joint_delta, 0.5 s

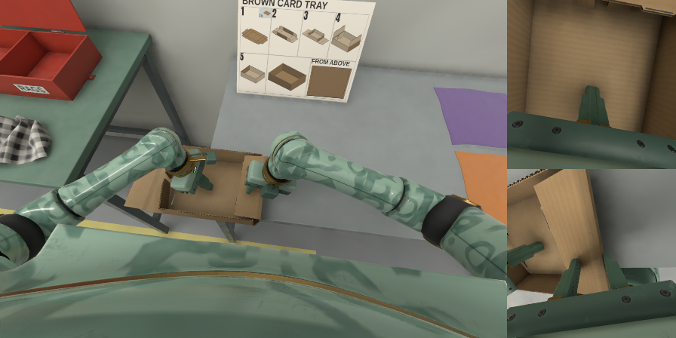R joints 42 19 -73 107 76 -97 106, 324 21 849, -1 31 -95, 0 -95 -31, 38. L joints 16 39 -40 107 79 -92 -28, 343 172 797, -1 -34 -94, -100 9 -2, 0. Torso joints 384. Base. Head 7 63. Camera 109 6 1401, 45 6 -89, 12 -99 0

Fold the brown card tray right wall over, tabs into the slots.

R523457470455518432553490 L501496498493500503495501 T498 B500500500
